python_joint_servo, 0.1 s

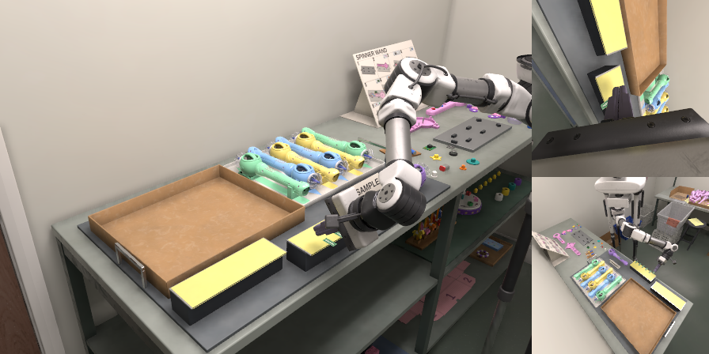R joints -24 104 -115 79 -109 103 40, 692 424 119, 66 -41 -63, 54 -33 78, 0. Torso joints 669. Base. Camera 579 1234 663, 25 -85 -46, -96 -28 0
arm.servo_j([-0.419, 1.823, -2.001, 1.378, -1.899, 1.801, 0.702])
arm.gripper.move(0.000)
torso.move(0.669)
base.move(0.000, 0.000, 0.000)

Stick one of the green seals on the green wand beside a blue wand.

arm.servo_j([-0.277, 1.875, -1.939, 1.471, -1.852, 1.755, 0.655])
